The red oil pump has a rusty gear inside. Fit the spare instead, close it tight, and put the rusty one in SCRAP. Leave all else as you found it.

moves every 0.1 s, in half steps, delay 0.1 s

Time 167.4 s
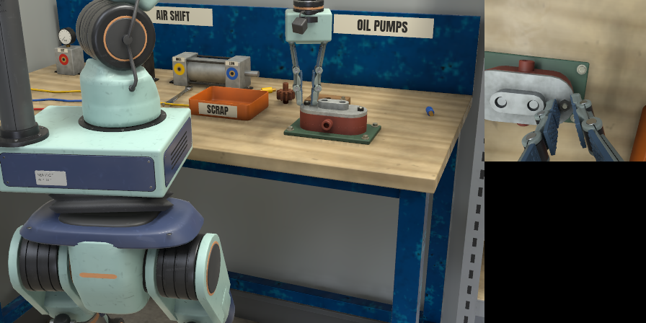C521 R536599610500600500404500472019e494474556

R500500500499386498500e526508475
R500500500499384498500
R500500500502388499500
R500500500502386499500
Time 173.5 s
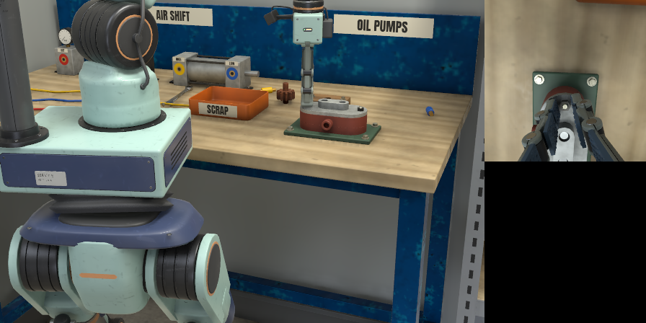C521 R536599610500600500479500598019e486473565

R500500500502384499500
R500500500500386500500
R498500501500386500500
R500500500502386499500
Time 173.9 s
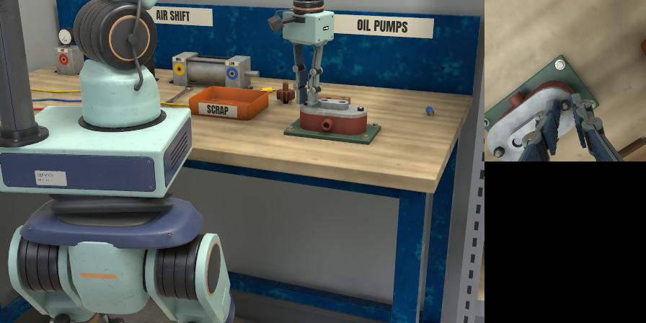C521 R536599610500600500417500556019e490474560

R499500498502384499500
R499500498499388498500
R500500500499386498500e526508475
R501500502500384500500
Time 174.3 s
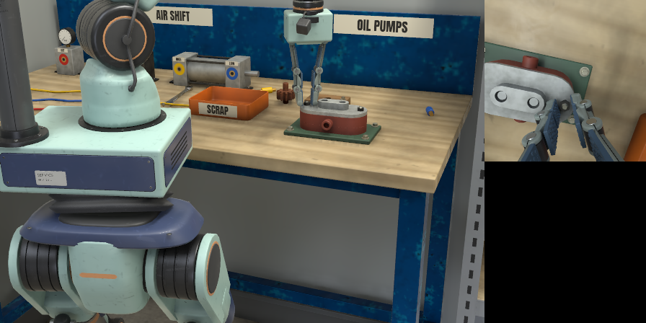C521 R536599610500600500404500472019e495475555

R500500500502384499500
R498500501502386499500
R499500498500386500500
R502500499500386500500
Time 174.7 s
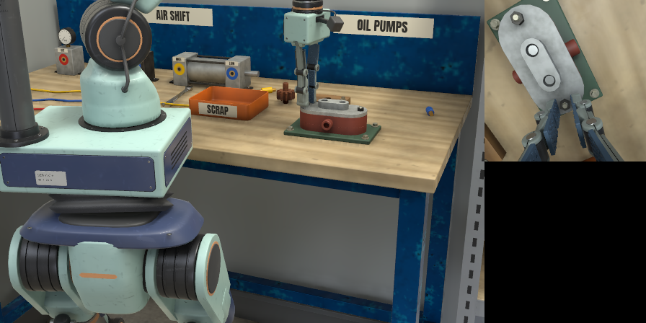C521 R536599610500600500460500409019e500477549

R500500500502392499500
R498500501502432499500
hold
hold
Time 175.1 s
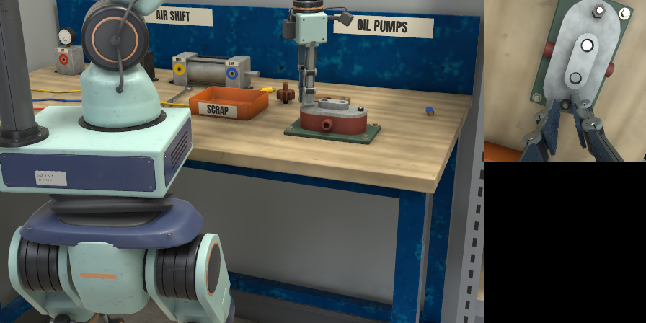C521 R536599610500600500521500402019e503478546

hold
R500500500500500500481
hold
hold
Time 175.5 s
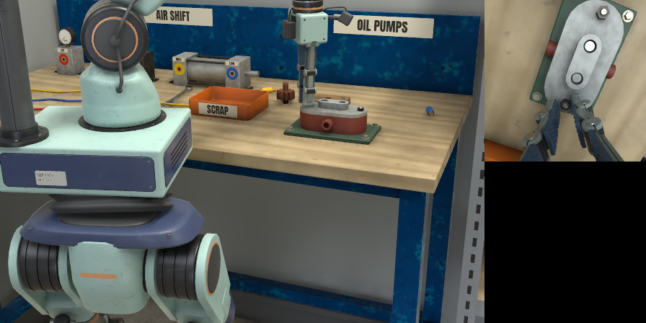C521 R536599610500600500521500402013e503478546

hold
hold
hold
hold
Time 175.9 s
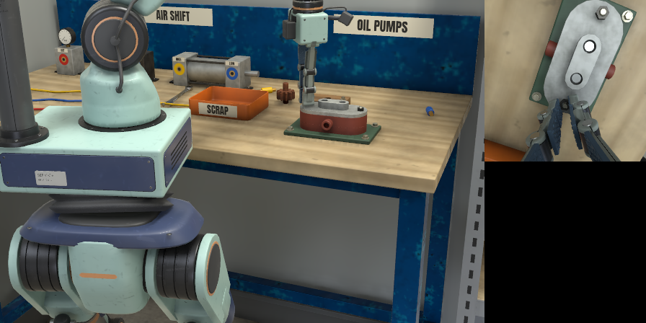C521 R536599610500600500521500402012e503478546

hold
R501500502498526501500
R501500502498572501500
R501500502500604500500
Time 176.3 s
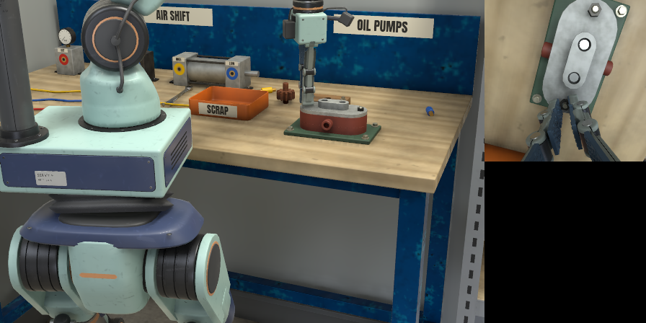C521 R536599610500600500496500400012e502477548

R500500500500614500500e478488521
R500500500500614500500
R500500500498614501500
R500500500500616503500
